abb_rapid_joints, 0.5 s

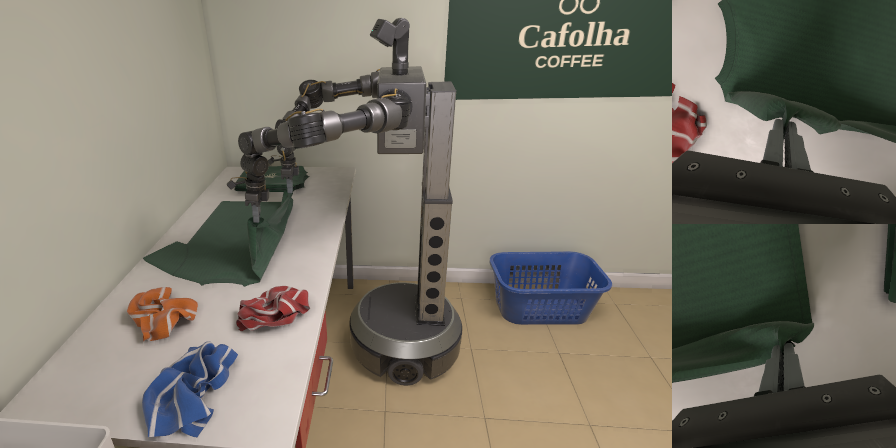R joints 87 -2 -118 74 -62 3 -12, 539 -26 891, 2 0 -100, 0 -100 0, 3. L joints 97 51 -113 87 -69 2 -54, 558 438 981, 9 0 -100, 0 -100 0, 5. Torso joints 827. Base. Camera 66 1893 1723, 12 -88 -46, -99 -12 -4
T_ROB_R: MoveAbsJ [87.4,-2.0,-117.7,74.3,-62.2,3.3,-11.8], vmax, fine, tool0;
T_ROB_R: g_MoveTo 3.2;
T_ROB_L: MoveAbsJ [96.7,50.8,-112.6,87.0,-68.9,2.1,-53.7], vmax, fine, tool0;
T_ROB_L: g_MoveTo 4.7;
Set_torso [827.3];
Set_base [0.0,0.0,0.0];

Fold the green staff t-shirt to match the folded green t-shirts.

T_ROB_R: MoveAbsJ [86.1,-3.6,-119.5,67.7,-59.7,2.9,-15.8], vmax, fine, tool0;
T_ROB_R: g_MoveTo 0.6;
T_ROB_L: MoveAbsJ [91.5,46.9,-111.6,76.9,-58.9,-1.5,-58.9], vmax, fine, tool0;
T_ROB_L: g_MoveTo 6.8;
